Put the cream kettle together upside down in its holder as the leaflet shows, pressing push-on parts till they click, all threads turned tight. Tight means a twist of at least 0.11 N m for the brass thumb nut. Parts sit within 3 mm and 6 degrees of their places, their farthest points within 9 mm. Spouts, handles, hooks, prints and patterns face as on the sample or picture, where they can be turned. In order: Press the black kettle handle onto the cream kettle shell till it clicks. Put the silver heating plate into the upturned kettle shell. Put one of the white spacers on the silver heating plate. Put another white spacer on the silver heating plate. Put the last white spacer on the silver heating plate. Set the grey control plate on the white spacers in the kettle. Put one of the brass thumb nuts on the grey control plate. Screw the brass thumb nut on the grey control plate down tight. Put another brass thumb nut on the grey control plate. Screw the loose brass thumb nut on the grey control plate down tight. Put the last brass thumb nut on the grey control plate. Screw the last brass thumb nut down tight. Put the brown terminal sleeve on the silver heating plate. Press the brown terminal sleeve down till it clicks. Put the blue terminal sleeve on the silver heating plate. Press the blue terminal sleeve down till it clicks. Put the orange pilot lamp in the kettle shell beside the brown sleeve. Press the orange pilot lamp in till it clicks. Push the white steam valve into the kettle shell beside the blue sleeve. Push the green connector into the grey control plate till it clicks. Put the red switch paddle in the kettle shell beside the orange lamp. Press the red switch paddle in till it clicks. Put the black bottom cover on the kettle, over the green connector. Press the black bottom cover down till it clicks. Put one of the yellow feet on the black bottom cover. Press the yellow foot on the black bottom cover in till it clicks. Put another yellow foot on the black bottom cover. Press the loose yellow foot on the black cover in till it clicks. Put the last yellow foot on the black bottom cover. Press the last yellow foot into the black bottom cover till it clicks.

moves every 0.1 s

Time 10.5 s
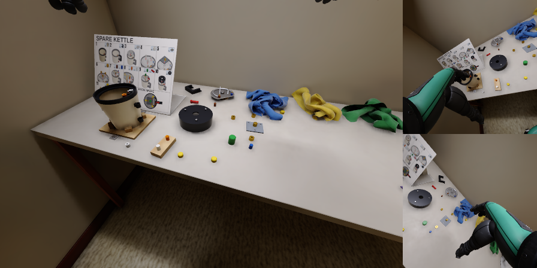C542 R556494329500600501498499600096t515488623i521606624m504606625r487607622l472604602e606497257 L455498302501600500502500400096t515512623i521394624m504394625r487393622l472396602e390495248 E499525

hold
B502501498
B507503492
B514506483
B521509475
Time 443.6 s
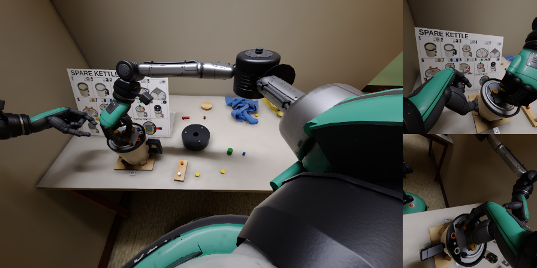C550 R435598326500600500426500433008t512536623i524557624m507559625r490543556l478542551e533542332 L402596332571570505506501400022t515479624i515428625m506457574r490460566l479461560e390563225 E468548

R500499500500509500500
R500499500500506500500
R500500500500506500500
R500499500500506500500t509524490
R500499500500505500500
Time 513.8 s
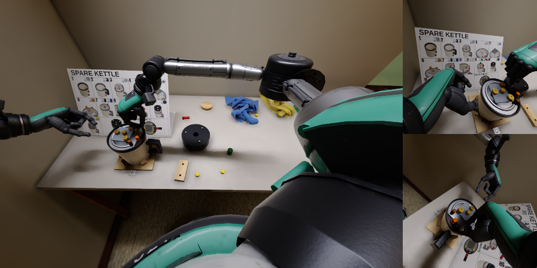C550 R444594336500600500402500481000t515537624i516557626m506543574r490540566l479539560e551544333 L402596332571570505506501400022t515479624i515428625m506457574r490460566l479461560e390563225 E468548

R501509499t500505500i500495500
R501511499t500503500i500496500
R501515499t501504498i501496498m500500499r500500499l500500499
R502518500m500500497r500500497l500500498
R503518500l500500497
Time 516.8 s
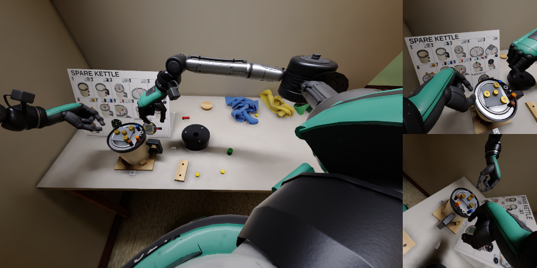C550 R460595344499600500402499482021t515522624i515572625m506543574r490541565l478538559e563543331 L413594334555583504507500400006t516468623i516438624m506457574r490460566l479461559e388560224 E468548

R550511525e537498488 L535491504498500519500
R551511525500501500500r500499501e535496487 L535491504498499519500t499505501
R551511525e533496486 L536492504498499518500
R551512525500501499500 L537494504498499518500
R550511525 L536494504499499519500
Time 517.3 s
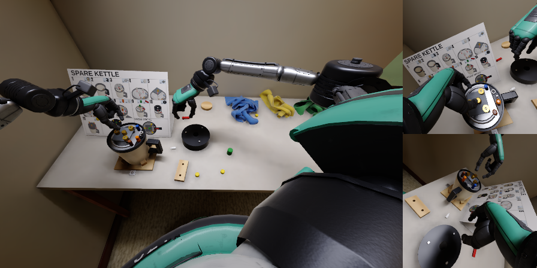C550 R486601357499600500401499484023t515521624i515573626m506543574r490540566l478539559e581542324 L430591336525597501509499400017t515476624i515431625m506457574r490459566l479461560e389553231 E468548

R550511526 L535495505499500519500
R550511526500501500500 L535496505498500519500
R550511525 L536498505498499519500e520487535
R547510524500501500500 L536499504499499519500
R544510522500501499500 L536500504499499519500
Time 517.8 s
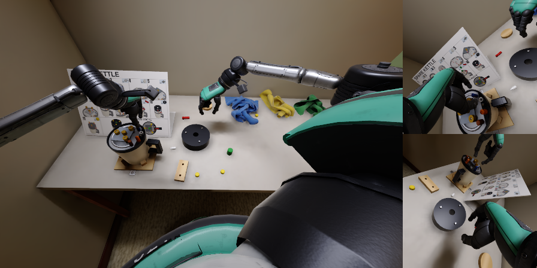C550 R511607371499600500401499485023t515521624i515573626m506543574r490540566l478539559e590542318 L447589339491600498510499401017t515476624i515431625m506457574r490459566l479461560e397548248 E468548

R538509518 L536503505498499519500
R532507515 L536507505498500519500
R524505512 L534519504498500518500
R517503509 L532531504499499517500e541503525
R510502505 L526543503499499513500e539515518
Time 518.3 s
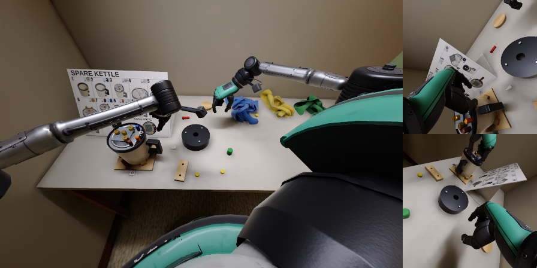C550 R524610377499600500401499486023t515521624i515573626m506543574r490540566l478539559e592542316 L464599341460592495512499401017t515476624i515431625m506457574r490459566l479461560e417546264 E468548

L519548503500500510500e534532507
L515549502500500508500e531542499
L513546501500500507500e530541495
L511540501500500505500e528536493
L510533501500500504500e525528493
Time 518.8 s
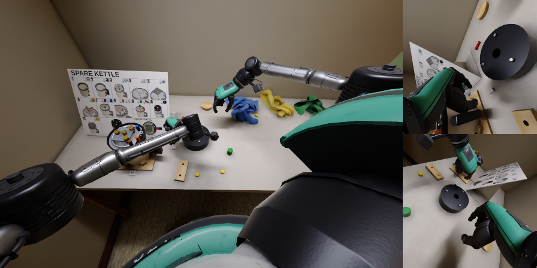C550 R525610378500600500401500486023t515521624i515573626m506543574r490540566l478539559e592542316 L470622342449586493513499401017t515476624i515431625m506457574r490459566l479461560e434564265 E468548

L507526501500500504500e520520494
L505520500e516516494
L503511500e509510496
Le504504498
L500501500500500501500
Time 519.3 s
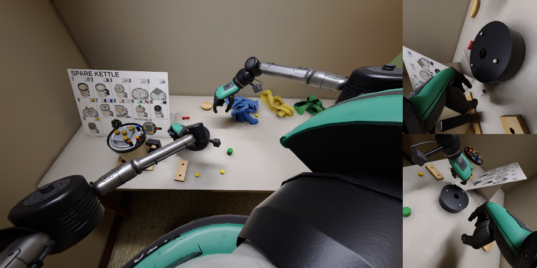C550 R525610378500600500401500486023t515521624i515573626m506543574r490540566l478539559e592542317 L472629342446584493513499401017t515476624i515431625m506457574r490459566l479461560e441571263 E468548

hold
hold
L497508499t500498500
L495517499500500499500t500496500i499503500
L495521499
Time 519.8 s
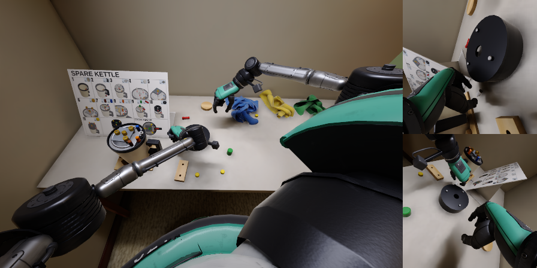C550 R525610378500600500401500486023t515521624i515573626m506543574r490540566l478539559e592542317 L471634342446584492513499401014t515474624i515432625m507457574r490459566l479461560e442572262 E468548

L497519500t500499500i500499500
L499514500501501500500t501486496i502513496m500500499r500500498l500500499e504510495
L500508500t500499500i500502500m500500501r499500500l501500500e503510494
Lt501489497i501510498m500500499r500500499l500500499
Lt503477491i504521491m500500497r500500497l500500498
